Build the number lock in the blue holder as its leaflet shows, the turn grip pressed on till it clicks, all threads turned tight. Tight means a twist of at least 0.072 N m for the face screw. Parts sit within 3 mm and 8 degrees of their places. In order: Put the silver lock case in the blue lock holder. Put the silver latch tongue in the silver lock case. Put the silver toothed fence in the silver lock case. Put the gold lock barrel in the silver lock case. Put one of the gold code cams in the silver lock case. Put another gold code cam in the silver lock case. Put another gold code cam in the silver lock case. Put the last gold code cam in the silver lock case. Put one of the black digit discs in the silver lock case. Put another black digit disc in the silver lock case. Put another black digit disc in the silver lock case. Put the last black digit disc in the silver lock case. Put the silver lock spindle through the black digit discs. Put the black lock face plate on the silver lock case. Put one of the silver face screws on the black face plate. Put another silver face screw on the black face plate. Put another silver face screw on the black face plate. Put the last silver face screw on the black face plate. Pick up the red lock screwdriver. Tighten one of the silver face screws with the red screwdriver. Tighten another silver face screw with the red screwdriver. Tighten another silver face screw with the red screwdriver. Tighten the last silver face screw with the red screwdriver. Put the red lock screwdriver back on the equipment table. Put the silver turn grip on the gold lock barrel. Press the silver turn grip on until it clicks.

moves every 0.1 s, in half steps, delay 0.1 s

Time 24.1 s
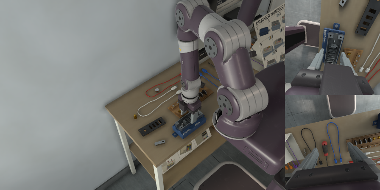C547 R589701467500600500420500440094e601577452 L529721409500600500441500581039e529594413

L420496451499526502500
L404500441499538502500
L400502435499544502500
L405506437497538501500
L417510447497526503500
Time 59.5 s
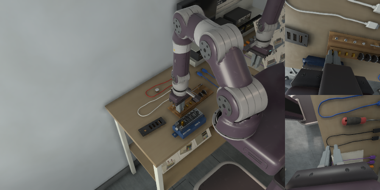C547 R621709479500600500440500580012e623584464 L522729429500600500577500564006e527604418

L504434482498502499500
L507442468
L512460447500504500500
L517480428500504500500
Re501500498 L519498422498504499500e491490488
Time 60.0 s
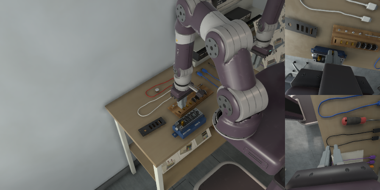C547 R621709479500600500440500580012e623584464 L524715421500600501579500562006e529589411

L517510428498504499500e487506495
L511518451e489518502
L507522473e492522506
L504516489e495518507
L501508496e497510503
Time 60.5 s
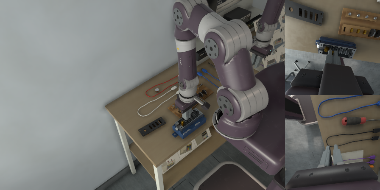C547 R620709479500600500440500580012e623584464 L527719408500600500580500560006e527591410

Le497502501
hold
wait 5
L501500498
L499502497
L498506499
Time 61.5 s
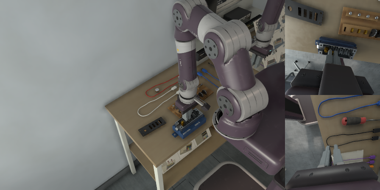C547 R621709479500600500440500580012e623584464 L527719408500600500580500560006e527592410

L500506500
L501506498
L501508496
L501508498
L501506498
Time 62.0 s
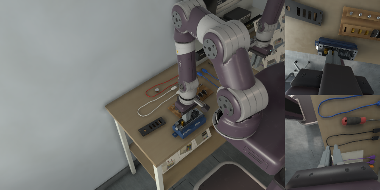C547 R621709479500600500440500580012e623584464 L527721408500600500580500560006e526594411

L501506498
L499506497
hold
L501500498
hold
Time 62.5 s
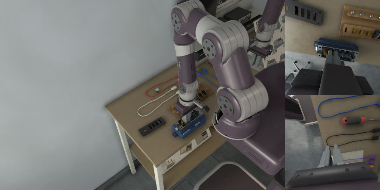C547 R621709479500600500440500580012e623584464 L527723408500600500580500560006e526596412

hold
hold
L499500497500500500510
L499500497500500500504
L501498498
hold
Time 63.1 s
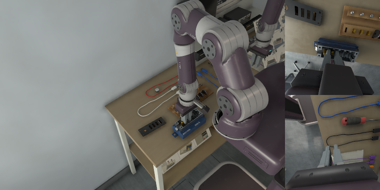C547 R621709479500600500440500580012e623584464 L527723408500600500580500560009e526596412

L501492498
L501482498
L501474504
L501470515
L499476538500498500508
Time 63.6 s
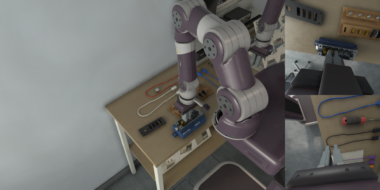C547 R621709479500600500440500580012e623584464 L527720408500600500580500560009e527593411

L500486568
L500500585500496500500
Re499500502 L500510589500494500500e521522524
L500518572
L501520545502498501500
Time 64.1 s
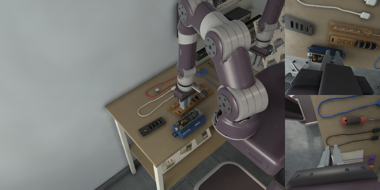C547 R620709479500600500440500580012e623584464 L527719426500600499578500563017e532592415

L502518520
L500512506
L500506500
hold
hold
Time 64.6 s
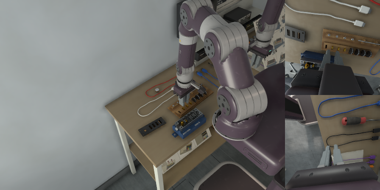C547 R621709479500600500440500580012e623584464 L527723433500600500577500563017e533597418

hold
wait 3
L499506497
L499514497
L499526497
L499536497
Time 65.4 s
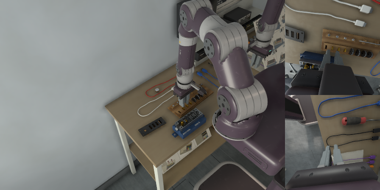C547 R621709479500600500440500580012e623584464 L527724433500600500577500563017e533599418

L499536497
L501526498
L501514498
L501506496
hold
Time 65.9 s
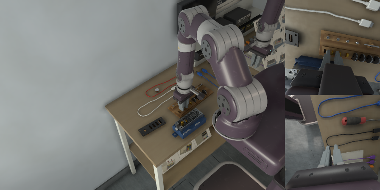C547 R621709479500600500440500580012e623584464 L527732433500600500577500563017e532606421

hold
L499500497500500500483
hold
hold
L501498498
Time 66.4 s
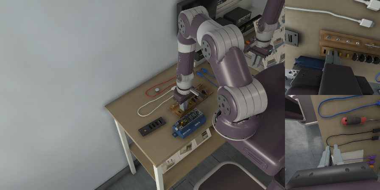C547 R621709479500600500440500580012e623584464 L527733433500600500577500563005e532606421

hold
hold
L499488497
L499474497
L501454498
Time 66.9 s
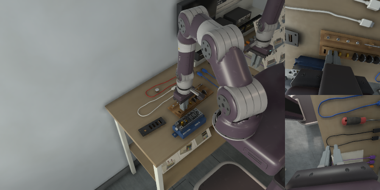C547 R621709479500600500440500580012e623584464 L527732433500600500577500563006e532605420

L502438494
L504434482500502500500
L505442468
L509460444498504499500
L512478424498504499500
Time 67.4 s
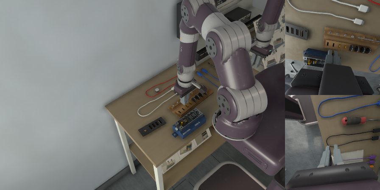C547 R621709479500600500440500580012e623584464 L528717430500600501578500563006e533592415

L512498417500504500500
L512510424
L508518448
L505522474498502499500
L502518488
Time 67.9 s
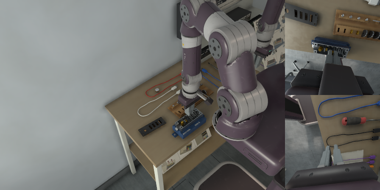C547 R621709478500600500440500580012e623584464 L531717412500600501580500560006e532590409

L501508496
hold
hold
hold
hold
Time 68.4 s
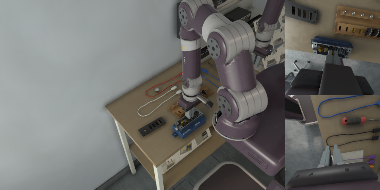C547 R621709479500600500440500580012e623584464 L531720410500600500580500560006e531592411

hold
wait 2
L499500497
L498502495
L498506495
L499506497
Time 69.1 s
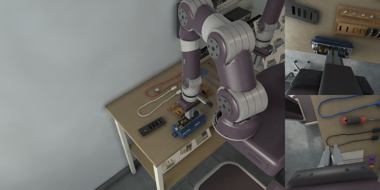C547 R621709479500600500440500580012e623584464 L531720410500600500580500560006e531592411

L501506498
L501506498
L501508498
L500508500
L500506500502500501500
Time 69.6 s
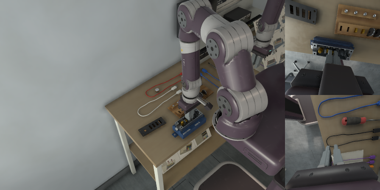C547 R621709479500600500440500580012e623584464 L531722410500600500580500560006e530595411

L499504497
L499502496
hold
L501500498
hold
hold
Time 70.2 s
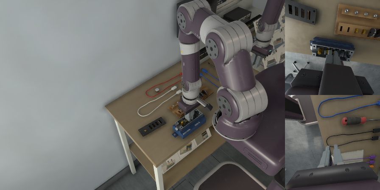C547 R621709479500600500440500580012e623584464 L531724410500600500580500560006e530596412

L501498498500500500510
L501498498500500500504
hold
hold
L499492497
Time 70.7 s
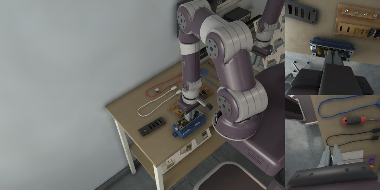C547 R621709479500600500440500580012e623584464 L531723410500600500580500560009e530596412

L499482497
L501472504
L502470518500498500500
L504476542500498500508
L505488570500496500500
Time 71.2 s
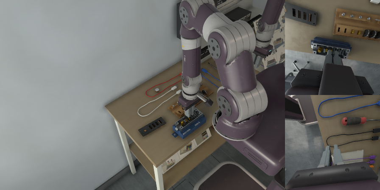C547 R621709478500600500440500580012e623584464 L531718413500600500580500560009e532591410

L505500589500496500500
L505510593500496500500
L504516578500496500500
L504522548
L503520522
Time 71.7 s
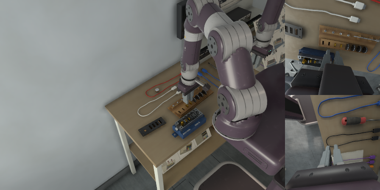C547 R621709479500600500440500580012e623584464 L532720435500600499578501563017e537594417

L502512505
L500504500
hold
hold
hold
hold
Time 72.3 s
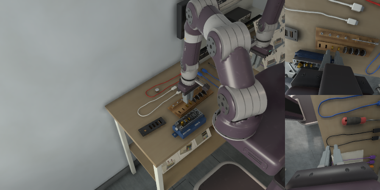C547 R621709479500600500440500580012e623584464 L532723437500600500577500563017e537598419

hold
L499498496
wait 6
L499506497
L499516497
L499528497
L501536498
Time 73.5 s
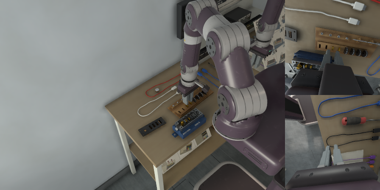C547 R621709479500600500440500580012e623584464 L532725436500600500577500563017e537599420

L501536496
L501526498
L500514500
L500506500
hold
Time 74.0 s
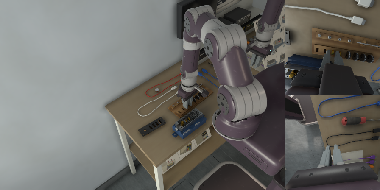C547 R621709479500600500440500580012e623584464 L532733437500600500577500563017e536606422

hold
L499498497500498500483
hold
hold
hold
hold
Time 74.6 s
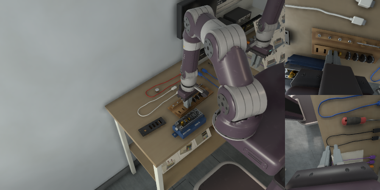C547 R621709479500600500440500580012e623584464 L532733436500600500577500564005e536607422

hold
L501488498
L501474496
L499452496
L500436494500502500500
L502434484
